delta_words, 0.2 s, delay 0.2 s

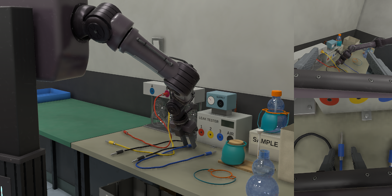R 183 503 1611, 32 89 32, 70 0 -71, 36. L -281 43 1777, 95 7 -32, -30 -13 -94, 110. Base. Camera 522, 0 18 98, 100 0 0

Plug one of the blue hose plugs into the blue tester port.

R right 1 down 2 tipaway 0 close 36 L right 1 away 1 B500500500
